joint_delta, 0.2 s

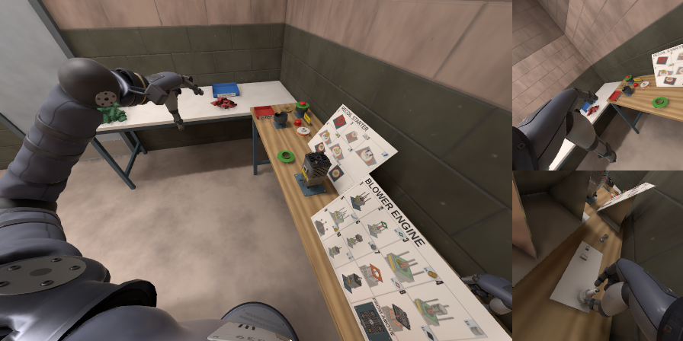R joints 68 92 -113 83 155 -27 -86, 377 -563 922, 0 0 -100, 90 44 0, 14, tips 15 26 125, 16 67 125, 6 44 74, -10 40 66, -22 39 60. L joints 38 66 -3 128 57 -77 33, 519 329 1325, 47 -4 -88, -88 8 -47, 96, tips 15 13 123, 24 -106 124, 6 -106 126, -10 -40 66, -22 -39 60. Torso joints 842. Base. Camera 127 22 1554, 66 19 -72, 27 -96 0

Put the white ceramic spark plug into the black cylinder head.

R500500500500500500500491t500507500i500495500m500500500r500500500l500500500 Lt500500500i500500500m500500500r500500499l501500500 B500500500
